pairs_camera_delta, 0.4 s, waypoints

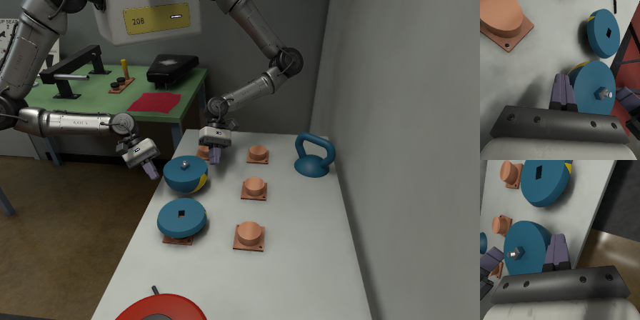R -263 46 915, 52 85 -2, -85 52 -7, 0. L -83 2 973, -1 98 -19, -87 -10 -49, 0. Base. Camera 653, 0 -81 -59

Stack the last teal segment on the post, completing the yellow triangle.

R: position x=+3 y=-19 z=-50 | L: position x=+2 y=-19 z=-49 grip=+1 | base forward=+0 left=+0 turn_left=+0.0
